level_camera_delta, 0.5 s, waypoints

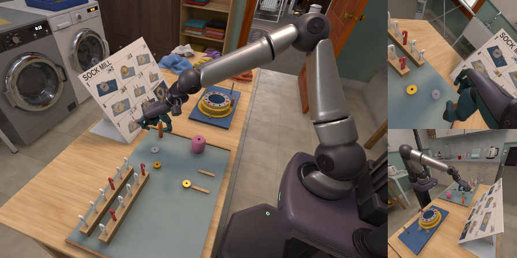R -100 528 556, 1 100 0, -100 1 9, 27, tips 17 18 107, 17 75 108, 6 43 74, -10 40 66, -21 39 59. Base. Camera 624, 5 67 74, 100 -7 0

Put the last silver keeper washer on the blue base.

R491581487500499501500t500499500m500500500r500499499l499500499 B500500500
